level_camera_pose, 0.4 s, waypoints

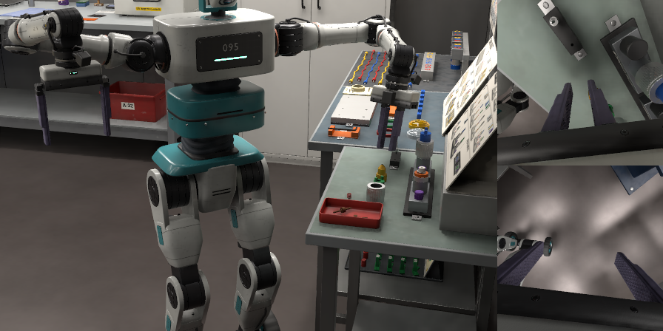R -401 525 1524, 0 100 0, -89 0 -45, 128. L 395 689 1885, -13 98 -15, 75 -1 -67, 28. Base. Camera 771, 0 37 93, 100 1 0
R400631631500600500411500455128 L599672721487598485575499433028 B500500500

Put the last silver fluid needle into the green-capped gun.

L612673745500600500580500440028
